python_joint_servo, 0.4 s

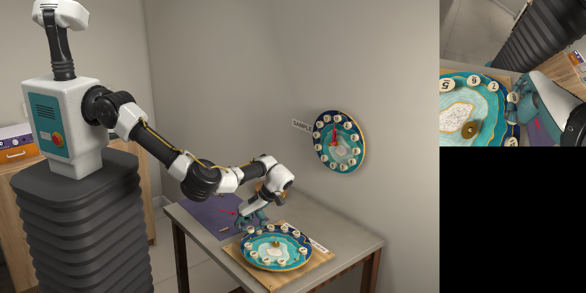R joints -3 58 79 86 -106 -132, 233 -516 867, 0 0 -100, -56 83 0, 12, tips 17 27 107, 19 64 109, 6 45 62, -10 43 56, -22 42 51. Torso joints 440. Base. Camera -828 -1084 1729, 77 49 -41, 53 -85 -4
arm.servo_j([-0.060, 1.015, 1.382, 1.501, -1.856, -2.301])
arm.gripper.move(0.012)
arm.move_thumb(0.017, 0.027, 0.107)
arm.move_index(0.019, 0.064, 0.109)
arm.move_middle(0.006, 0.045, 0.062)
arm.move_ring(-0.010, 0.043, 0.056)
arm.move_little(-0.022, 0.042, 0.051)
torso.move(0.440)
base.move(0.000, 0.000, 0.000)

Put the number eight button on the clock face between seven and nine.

arm.servo_j([-0.042, 0.972, 1.336, 1.455, -1.851, -2.321])
arm.gripper.move(0.000)
arm.move_thumb(0.017, 0.036, 0.102)
arm.move_index(0.020, 0.050, 0.102)
arm.move_little(-0.021, 0.042, 0.051)
base.move(0.000, 0.000, -0.001)
